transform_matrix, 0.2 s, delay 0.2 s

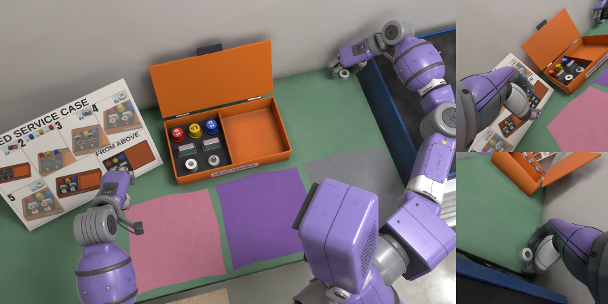R 555 -510 31, 14 -10 -99, 55 83 0, 48, tips 15 15 125, 24 78 125, 7 79 125, -10 40 66. L 590 258 203, 13 -11 -98, -75 64 -17, 37, tips 15 -20 124, 21 -73 126, 4 -73 125, -12 -73 121. Base. Camera 114 297 1300, 33 -25 -91, -64 -77 -3
right matrix: -0.821 0.553 0.143 0.555 0.544 0.833 -0.096 -0.510 -0.172 -0.001 -0.985 0.031; gripper: 0.048; thumb: 0.015 0.015 0.125; index: 0.024 0.078 0.125; middle: 0.007 0.079 0.125; ring: -0.010 0.040 0.066
left matrix: -0.648 -0.750 0.132 0.590 -0.762 0.638 -0.115 0.258 0.002 -0.175 -0.985 0.203; gripper: 0.037; thumb: 0.015 -0.020 0.124; index: 0.021 -0.073 0.126; middle: 0.004 -0.073 0.125; ring: -0.012 -0.073 0.121
base: 0.000 0.000 0.000

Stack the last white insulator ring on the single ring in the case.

right matrix: -0.820 0.554 0.143 0.555 0.545 0.833 -0.095 -0.510 -0.172 0.000 -0.985 0.016; index: 0.024 0.079 0.125; ring: -0.010 0.040 0.065
